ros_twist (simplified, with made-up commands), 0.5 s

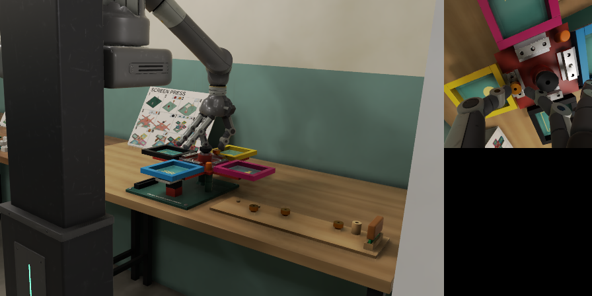R 595 113 934, 0 0 -100, -91 40 0, 24, tips 0 -25 175, 30 124 157, 0 22 178, -30 122 159. Base. Camera -595 -774 1267, 79 57 -22, 59 -80 5

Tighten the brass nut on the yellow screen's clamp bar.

twist: {linear: {x: 0.001, y: -0.002, z: 0.014}, angular: {x: 0.00, y: 0.00, z: 1.42}}
gripper: {position: 0.032}
thumb: {thumb_x: 0.000, thumb_y: 0.000, thumb_z: -0.001}
index: {index_x: 0.000, index_y: 0.000, index_z: 0.000}
middle: {middle_x: 0.000, middle_y: 0.007, middle_z: 0.001}
ring: {ring_x: 0.000, ring_y: 0.000, ring_z: 0.000}
cmd_vel: {linear: {x: 0.000, y: 0.000}, angular: {z: 0.000}}
